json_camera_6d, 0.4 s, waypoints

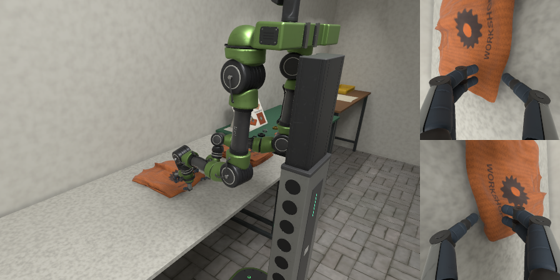R -57 195 1725, -65 65 39, -57 -76 30, 40, tips 0 -29 145, 12 28 147, -12 28 147. L -151 233 1614, -30 50 82, 66 73 -20, 41, tips 0 30 146, 12 -28 147, -12 -28 146. Base. Camera 1670, 3 -93 -36
{"right": {"position": [-0.057, 0.195, 1.725], "rotation": [-0.492, 0.024, -0.870, -0.574, -0.760, 0.303], "gripper": 0.040, "thumb": [0.000, -0.029, 0.145], "index": [0.012, 0.028, 0.147], "middle": [-0.012, 0.028, 0.147]}, "left": {"position": [-0.151, 0.233, 1.614], "rotation": [0.693, -0.476, 0.542, 0.657, 0.726, -0.203], "gripper": 0.041, "thumb": [0.000, 0.030, 0.146], "index": [0.012, -0.028, 0.147], "middle": [-0.012, -0.028, 0.146]}, "base": [0.000, 0.000, 0.000]}

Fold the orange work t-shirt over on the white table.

{"right": {"position": [-0.058, 0.108, 1.753], "rotation": [-0.771, -0.217, -0.598, -0.349, -0.641, 0.683], "gripper": 0.042, "thumb": [0.000, -0.030, 0.145], "index": [0.012, 0.030, 0.147], "middle": [-0.012, 0.030, 0.147]}, "left": {"position": [-0.189, 0.163, 1.597], "rotation": [0.299, -0.667, 0.682, 0.916, 0.402, -0.009], "gripper": 0.042, "thumb": [0.000, 0.031, 0.146], "index": [0.012, -0.030, 0.147], "middle": [-0.012, -0.030, 0.146]}, "base": [0.000, 0.000, 0.000]}
